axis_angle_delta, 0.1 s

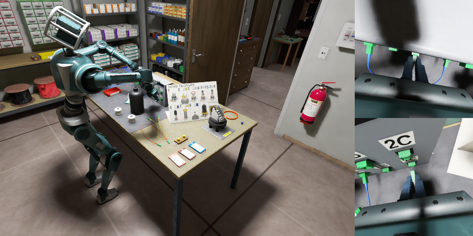R 555 -188 77, 50 1 -87, -1 -100 -2, 8. L 579 54 103, 32 -1 -95, -2 -100 0, 8. Base. Camera -371 -1392 884, 58 60 -55, 73 -68 3

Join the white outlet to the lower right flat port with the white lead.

right position: 0.1 -0.1 0.0; rotation: 0.21 0.97 -0.08 0.1; gripper: 0.0
left position: -0.2 0.0 -0.1; rotation: -0.26 -0.96 -0.05 1.3; gripper: 0.0
base: 0.0 0.0 0.0
